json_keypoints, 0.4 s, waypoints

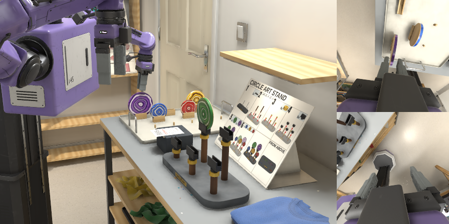R 335 -255 429, 0 0 -100, 0 -100 0, 94. L 130 658 159, -11 -8 -99, 58 -82 0, 24. Base. Camera 707 -1243 665, -22 93 -30, 97 23 0
{"right": {"points": [335.3, -255.2, 549.4, 335.4, -198.2, 429.4, 335.3, -312.2, 429.4]}, "left": {"points": [144.0, 667.1, 277.5, 143.1, 639.6, 158.7, 117.7, 675.6, 158.7]}, "base": [0.0, 0.0, 0.000]}

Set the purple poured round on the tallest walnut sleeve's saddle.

{"right": {"points": [335.5, -255.0, 549.4, 335.6, -198.0, 429.4, 335.5, -312.0, 429.4]}, "left": {"points": [143.5, 668.0, 243.6, 142.6, 640.6, 124.7, 117.2, 676.6, 124.7]}}
